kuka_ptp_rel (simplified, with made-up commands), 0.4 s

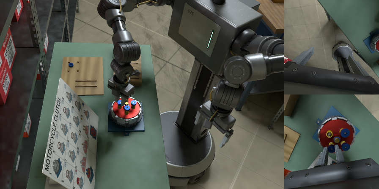R joints 101 0 -110 82 -71 14 157, 536 -21 120, 0 0 -100, -26 97 0, 22. L joints -31 137 33 116 -64 31 149, 448 390 293, 0 0 -100, 0 -100 0, 110. Torso joints 782. Camera 1080 665 1151, -47 -48 -74, -78 62 9

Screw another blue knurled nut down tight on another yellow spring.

R: PTP_REL {A1 4.44, A2 -1.88, A3 -8.11, A4 1.94, A5 8.45, A6 4.31, A7 -46.02}
R: GRIP(34.3)
L: PTP_REL {A1 0.00, A2 -0.04, A3 -0.01, A4 0.04, A5 0.01, A6 -0.05, A7 0.01}
